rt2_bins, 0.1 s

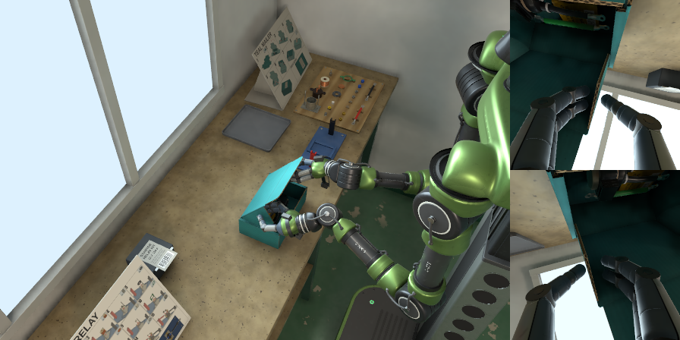R 575 -102 957, 90 24 -36, -19 97 18, 22, tips 0 -22 146, 12 17 146, -12 17 147. L 576 110 957, 90 -23 -37, 18 97 -16, 17, tips 0 17 144, 12 -16 146, -12 -17 146. Base. Camera 177 979 2243, 30 -60 -75, -90 -44 0

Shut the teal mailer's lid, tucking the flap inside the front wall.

0 128 128 128 128 128 128 214 128 128 128 128 129 129 128 128 128 128 128 128 128 128 128 213 128 128 128 128 128 128 128 128 128 128 128 128
